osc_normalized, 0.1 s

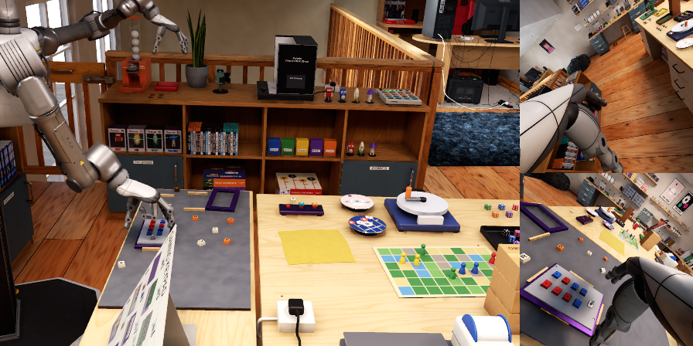R 374 -556 85, 7 -2 -100, 94 -34 7, 104, tips 9 -10 133, 26 112 135, 6 112 136, -11 44 71. L 618 213 439, 0 0 -100, -100 0 0, 104, tips 9 10 133, 25 -112 135, 6 -113 135, -11 -113 131. Base. Camera 142 -1939 804, 35 86 -37, 93 -37 4

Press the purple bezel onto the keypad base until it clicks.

[0.104, 0.074, 0.017, 0.001, 0.000, -0.022, -1.00, 0.000, 0.000, 0.000, 0.000, 0.000, 0.000, 0.000, 0.000, 0.000, 0.000, 0.000, 0.000, 0.000, 0.000, 0.000, 0.000, 0.000, 0.000, -1.00, 0.000, 0.000, 0.000, 0.000, 0.000, 0.000, 0.000, 0.000, 0.000, 0.000, 0.000, 0.000, 0.000, 0.000, 0.000]
